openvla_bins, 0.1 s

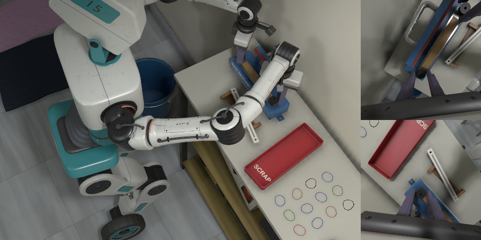R 321 -73 1786, 1 48 88, -93 -31 18, 35. L 220 -231 1875, 0 48 88, -35 82 -45, 35. Base. Camera 1620, -1 -48 -88

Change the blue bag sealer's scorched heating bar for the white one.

128 128 128 128 120 113 0 128 128 128 128 120 113 0 128 128 128
